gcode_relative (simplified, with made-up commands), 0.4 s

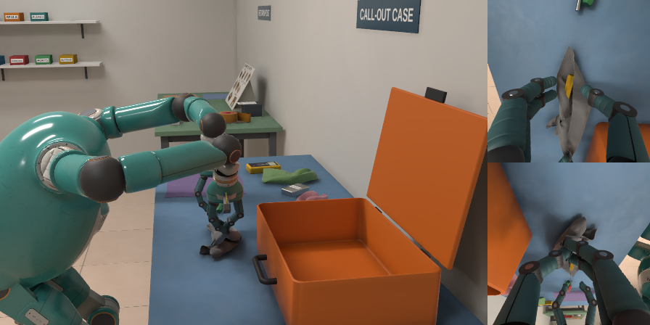R 476 -309 890, 0 34 -94, -100 0 0, 0, tips 0 -5 145, 12 2 147, -12 4 147. L 470 -122 878, 0 0 -100, 100 1 0, 36, tips 0 27 145, 12 -26 147, -12 -26 146. Base. Camera 346 -1591 1419, 13 95 -27, 99 -14 -1

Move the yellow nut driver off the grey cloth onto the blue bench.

T2 G91 G1 X-1.2 Y-3.5 Z-2.7 A0.0 B0.0 C-1.8 S26.8
T2 M100 (thumb) 0.0 -4.3 0.9
T2 M100 (index) 0.0 4.7 0.4
T2 M100 (middle) 0.0 3.9 0.9
